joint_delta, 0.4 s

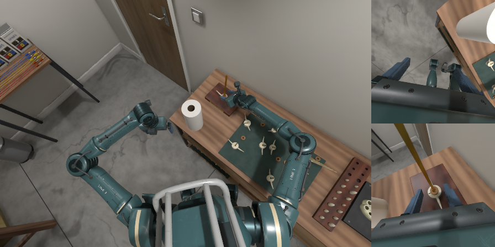R joints 91 31 -110 69 -86 24 5, 695 -124 82, 61 43 -66, 57 -82 -1, 52. L joints 118 50 -98 106 111 -98 57, 418 214 252, 0 0 -100, 0 -100 0, 110. Torso joints 252. Base. Camera 146 -31 1032, 36 14 -92, 3 -99 -14

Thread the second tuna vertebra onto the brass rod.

R578649439736269509770500 B500500500
